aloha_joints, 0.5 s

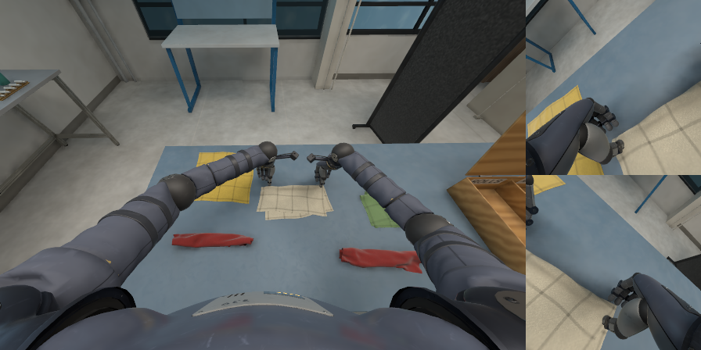R joints 37 34 -45 76 41 -73 26, 563 -259 49, -36 -1 -93, 93 3 -36, 27, tips 15 26 124, 21 68 126, 4 68 125, -13 68 122, -28 70 109. L joints 55 2 -75 57 41 -72 58, 569 -29 50, -36 -1 -93, -93 -2 36, 25, tips 15 -27 124, 21 -67 125, 4 -67 125, -13 -65 122, -28 -68 109. Torso joints 834. Base. Head 0 54. Camera 123 0 715, 58 0 -81, 0 -100 0
[0.965, 0.040, -1.317, 0.993, 0.710, -1.256, 1.007, 0.26, 0.015, -0.027, 0.124, 0.021, -0.067, 0.125, 0.004, -0.067, 0.125, -0.013, -0.065, 0.122, -0.028, -0.068, 0.109, 0.646, 0.591, -0.785, 1.331, 0.715, -1.268, 0.446, 0.28, 0.015, 0.026, 0.124, 0.021, 0.068, 0.126, 0.004, 0.068, 0.125, -0.013, 0.068, 0.122, -0.028, 0.070, 0.109, 0.834, 0.000, 0.000, 0.000, 0.000, 0.948]

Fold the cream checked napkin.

[0.925, 0.178, -1.383, 1.381, 0.478, -1.338, 1.261, 0.44, 0.015, -0.018, 0.124, 0.021, -0.076, 0.125, 0.004, -0.076, 0.125, -0.013, -0.076, 0.122, -0.027, -0.078, 0.109, 0.514, 0.732, -0.753, 1.627, 0.611, -1.175, 0.600, 0.44, 0.015, 0.018, 0.124, 0.021, 0.075, 0.126, 0.004, 0.075, 0.125, -0.013, 0.076, 0.122, -0.028, 0.078, 0.109, 0.833, 0.000, 0.000, 0.000, -0.002, 0.948]
